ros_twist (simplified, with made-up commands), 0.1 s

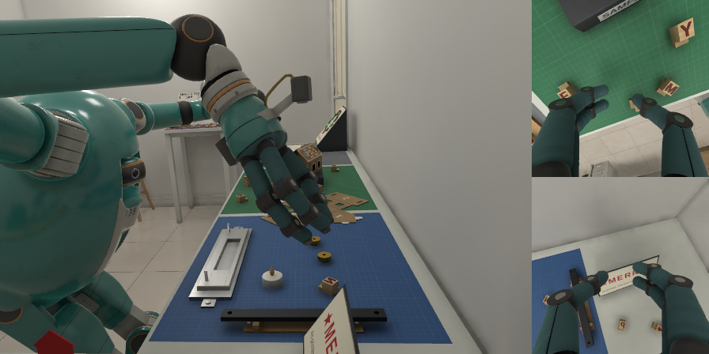R 497 -564 227, 49 -37 -79, -45 -88 13, 33, tips 0 -26 145, 12 25 147, -12 25 147. L 488 414 59, 0 -1 -100, -60 -80 1, 32, tips 0 25 146, 12 -24 147, -12 -24 147. Base. Camera 424 -936 379, 6 96 -26, 99 -8 -6

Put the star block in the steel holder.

right_twist: {linear: {x: 0.000, y: 0.000, z: 0.000}, angular: {x: 0.00, y: 0.00, z: 0.00}}
right_gripper: {position: 0.034}
right_thumb: {thumb_x: 0.000, thumb_y: 0.000, thumb_z: 0.000}
right_index: {index_x: 0.000, index_y: 0.000, index_z: 0.000}
right_middle: {middle_x: 0.000, middle_y: 0.000, middle_z: 0.000}
left_twist: {linear: {x: -0.103, y: -0.043, z: 0.008}, angular: {x: 0.08, y: -0.04, z: -0.06}}
left_gripper: {position: 0.032}
left_thumb: {thumb_x: 0.000, thumb_y: 0.000, thumb_z: 0.000}
left_index: {index_x: 0.000, index_y: 0.000, index_z: 0.000}
left_middle: {middle_x: 0.000, middle_y: 0.000, middle_z: 0.000}
cmd_vel: {linear: {x: 0.000, y: 0.000}, angular: {z: 0.00}}
